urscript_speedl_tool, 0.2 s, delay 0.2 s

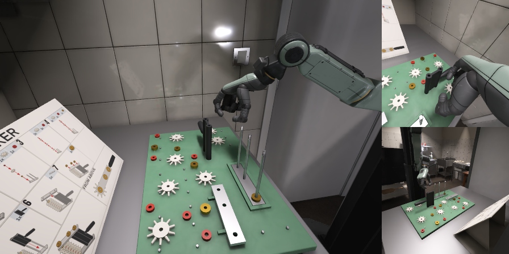R 113 259 544, -25 95 -21, -58 2 81, 27, tips 22 24 129, 22 88 131, 8 52 89, -14 49 79. Base. Camera 422, -2 46 89, 100 4 0

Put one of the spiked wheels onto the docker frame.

speedl(in_tool([-0.112, 0.150, 0.128, -0.04, 0.02, 0.03]), a=5)
rq_move(194)
set_thumb([0.000, 0.000, 0.000])
set_index([0.000, 0.000, 0.000])
set_middle([0.000, 0.000, 0.000])
set_ring([0.000, 0.000, 0.000])
set_base([0.000, 0.000, 0.00])
